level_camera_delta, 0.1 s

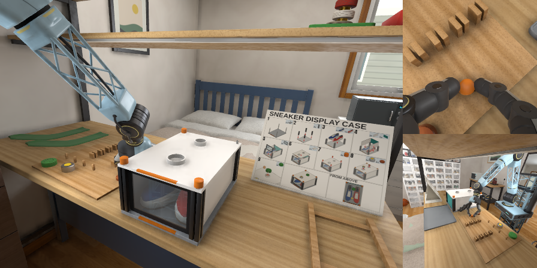R -244 389 746, -18 81 56, 94 -2 33, 17, tips 0 -25 172, 30 125 156, 0 15 180, -30 123 159. Base. Camera 421, 2 31 95, 100 -6 0

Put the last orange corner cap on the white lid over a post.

R499499500500500500485t500505502i500500500m500494498r500503497 B500500500
